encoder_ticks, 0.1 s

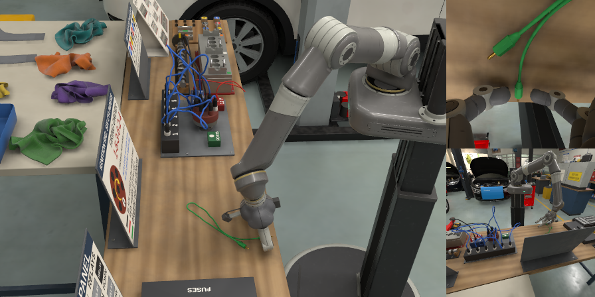R joints -57 62 -11 96 7 46 93, 368 355 7, -20 -19 -96, 34 -93 11, 28, tips 0 -27 158, 30 122 159, 0 24 160, -30 125 157. Torso joints 971. Base. Camera 338 1501 1171, 11 -79 -60, -99 -17 3
1399,2756,1922,3143,2126,2569,3104,28,0,-27,158,30,122,159,0,24,160,-30,125,157,971,0,0,2048

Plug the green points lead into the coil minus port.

1400,2760,1923,3142,2129,2563,3104,28,0,-27,158,30,126,155,0,24,160,-30,125,157,971,0,0,2048
